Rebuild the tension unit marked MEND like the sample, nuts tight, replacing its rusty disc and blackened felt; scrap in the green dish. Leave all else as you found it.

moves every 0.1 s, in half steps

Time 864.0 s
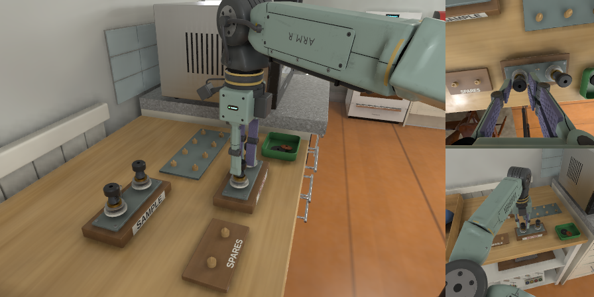C529 R510573368500600500535500594032e568521300

R500500500500386500500
R500502500500386500500e498506499
R500500500500394500500e500502500
R502500501500430500500
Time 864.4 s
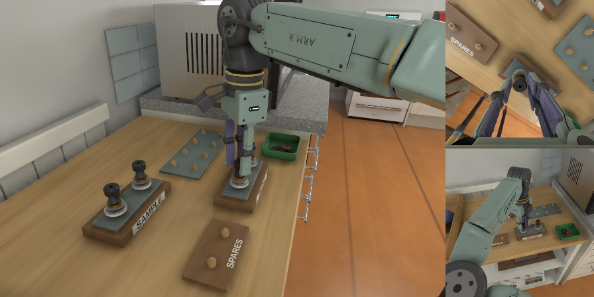C529 R510573368500600500457500590032e568521300

hold
R500500500500496500500
hold
hold
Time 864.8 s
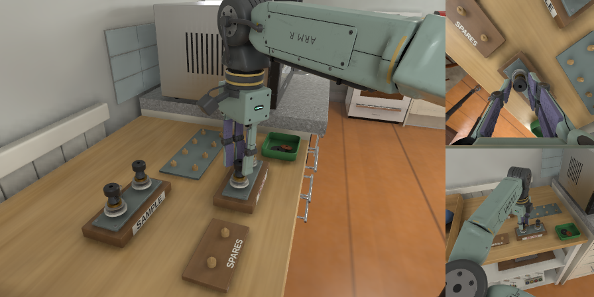C529 R510573368500600500447500585032e569521300

hold
R500498500500508500482
R500498500500520500500
R500498500500556500500
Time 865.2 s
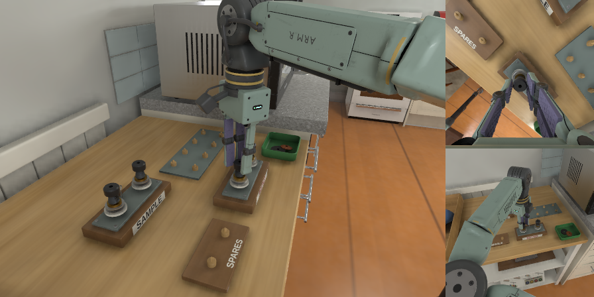C529 R510572368500600500455500590025e568521300

R500500500500588500500
R501500498500608500500
R500500500500612500500
R500500500500614500500
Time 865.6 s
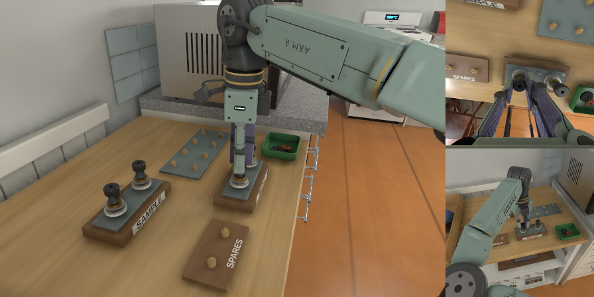C529 R510572368500600500528500596023e566527299

R500500500500612500500
R500500500500612500500e494516499
R500500500500614500500e500500500
R500500500500612500500
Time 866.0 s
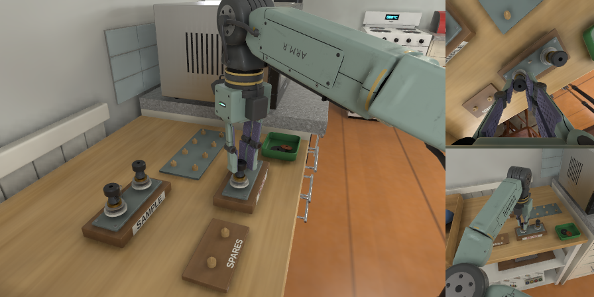C529 R510572368500600500583500556023e565530299

R500500500500612500500e500502500
R500500500500612500500e499498502
R500500500500610500500
R500500500500610500500e500500500
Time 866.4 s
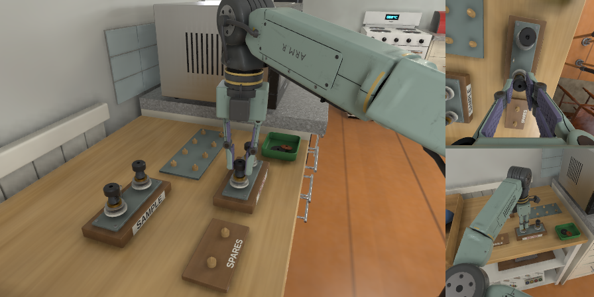C529 R510572368500600500598500480023e564531299

R502500501500610500500e502492501
R502500501500610500500
R502500501500610500500e500502500
R502500501500590500500e504490500
